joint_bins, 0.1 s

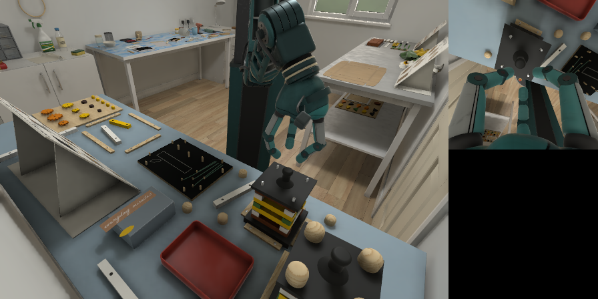R joints -11 19 112 28 -100 146, 473 129 213, -1 0 -100, -53 -85 1, 38, tips 0 -27 153, 24 14 152, -24 14 152. Torso joints 799. Base. Camera 900 75 501, -80 -17 -58, -23 97 3

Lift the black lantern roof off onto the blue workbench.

128 128 124 126 133 128 66 128 128 128 128 128 128 128 128 128 128 128 128 128
